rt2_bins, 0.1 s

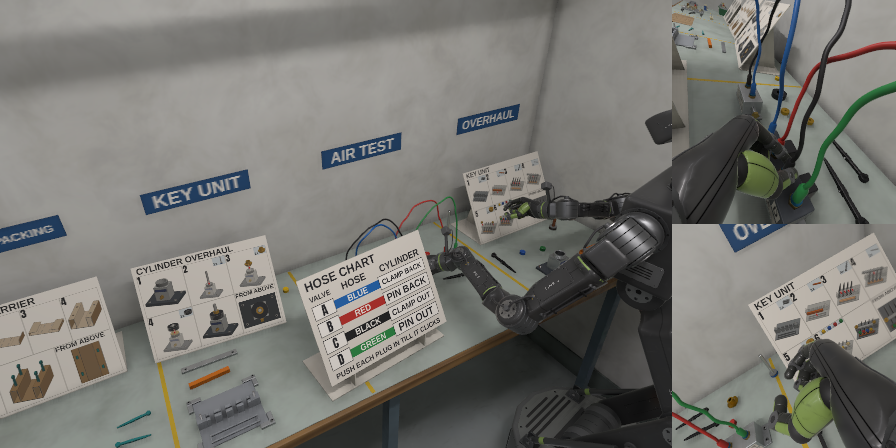R 515 -37 205, 65 57 -50, 65 -76 -2, 12, tips 17 28 107, 17 66 108, 6 44 74, -10 40 66, -21 39 60. L 644 317 73, 77 -22 -60, -28 -96 -1, 0, tips 17 -36 124, 17 -56 126, 7 -45 63, -10 -43 56, -22 -42 50. Base. Camera -249 1278 1055, 69 -50 -52, -61 -79 -5

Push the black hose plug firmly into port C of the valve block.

0 128 128 128 128 128 128 223 128 128 128 128 128 128 128 128 128 128 128 128 128 128 128 129 128 129 128 128 128 255 128 128 128 128 128 128 128 128 128 128 128 128 128 128 128 128 128 128
